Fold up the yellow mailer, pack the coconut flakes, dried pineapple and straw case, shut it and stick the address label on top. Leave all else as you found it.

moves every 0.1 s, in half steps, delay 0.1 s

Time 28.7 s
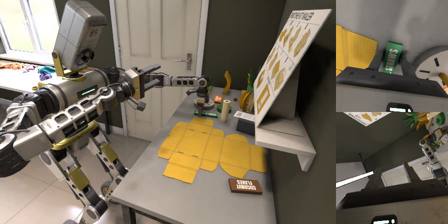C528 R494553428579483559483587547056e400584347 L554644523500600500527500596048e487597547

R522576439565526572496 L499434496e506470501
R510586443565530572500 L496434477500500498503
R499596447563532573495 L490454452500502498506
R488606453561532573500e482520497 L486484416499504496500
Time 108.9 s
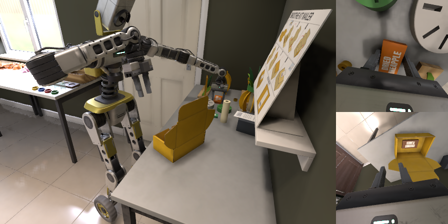C528 R479572429524596484558500582036e414536390 L595644575500600500406500533059e527567586

L500500500500500500497
hold
L500500500500500500497
hold
L500500500500500500497
L500500500500500500497
L500500500500500500497
L500500500500500500497
L500500500500500500497
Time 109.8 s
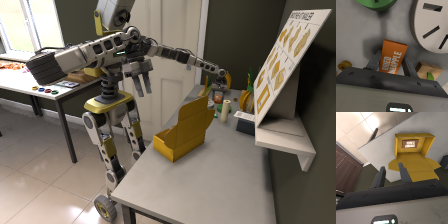C528 R479572429524596484558500582036e414536390 L595644575500600500406500533055e527567586

L500492500500500500497
L500458500500500500497
L502422500500500500497e497460528
L500402500500500500497e495452532
L500400500500500500497
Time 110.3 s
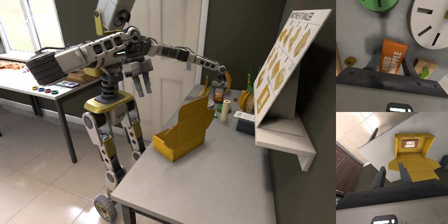C528 R479572429523596484558500582036e414536390 L595636575500600500406500534055e526562589

L500402500500500500497
L500402500500500500497
L495402493500502500497
L490398484500504500497
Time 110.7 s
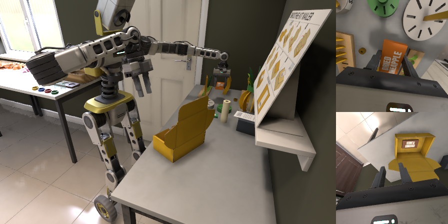C528 R479572429523596484558500582036e414536390 L595614575500600500406500534055e525555594

L484394473500506500497
L478392462500506502497
L473396457500508502497
L471402453500510500497
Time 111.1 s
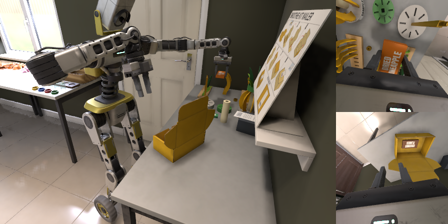C528 R479572429523596484558500582036e414536390 L591589568500600500407500538055e526548595

L467418444500510500497e510478489
L460434435500508500497
L452456423500508502497
L446474412500508502497
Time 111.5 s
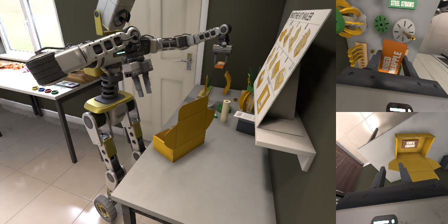C528 R479572429523596484558500582036e414536390 L583572556501600500410501544055e527545592

Re500500500 L441488403500508500497e512492480
Re500500500 L438496398500508500497e512484478
L438500398500508500497e513478472
L438500398500508502497e516478464
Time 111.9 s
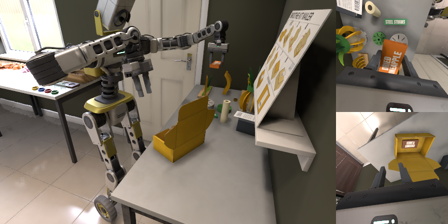C528 R479572429523596484558500582036e414536390 L572570538501600500412500548055e529543589

L438500398500510502497e520480453
L438502396500510500497e519478448
L438508398498508500500
L439514403498508500500
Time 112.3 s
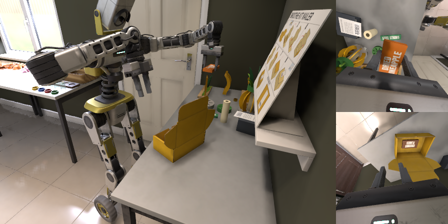C528 R479572429523596484558500582036e414537391 L557571513501600501416500555055e534538576

L441526405500508502500
L444538408500508502500
L446550412500508500500
L447560414498508500500e507518434
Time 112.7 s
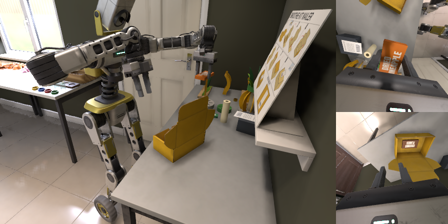C528 R479572429523596484558500582036e414537390 L545577493500600500420500560055e537541560

L449566416498510500500e503522432
L449568416500510500500e499526423
L449568416500508500500e493530420
L449566416500508500500e488528417
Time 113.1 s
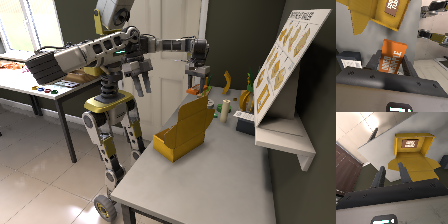C528 R479572429523596484558500582036e414536390 L534591475500600501424499565055e537546544

L449568416498508500500e483530422
L449568416498508500500e475540419
L449568416498508500500
L449568416500510500500
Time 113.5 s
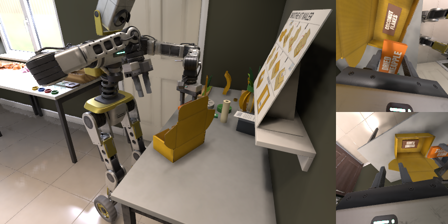C528 R479572429523596484558500582036e414536391 L523606457500600500428499569055e532554526

L449568416500510500500
L452564423498508500500
L469538452
L491512482
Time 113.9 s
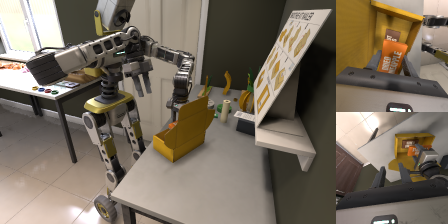C528 R479572429523596484558500582036e414536391 L512620440499600500432499574055e522560511

hold
hold
hold
L500500500
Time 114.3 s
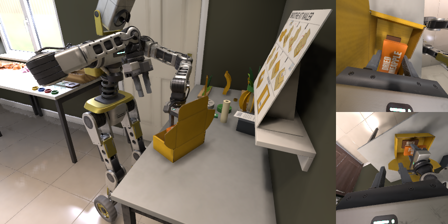C528 R479572429524596484558500582036e414536390 L512620439500600500432500574055e522560511

L500500502
hold
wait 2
L500532502
L500564502
